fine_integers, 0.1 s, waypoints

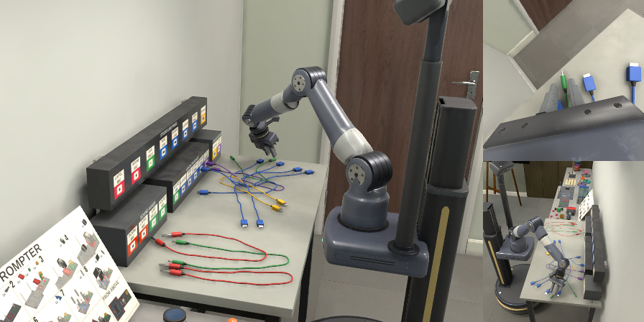R 452 -463 40, -26 -51 -82, -89 45 0, 23. Base. Camera 92 1609 758, 21 -92 -34, -97 -24 3
45170,-46264,4014,13594,-22006,4308,2319,0,0,0

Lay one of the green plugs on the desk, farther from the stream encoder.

45279,-46439,3991,12908,-22340,4076,2319,77,-8,9
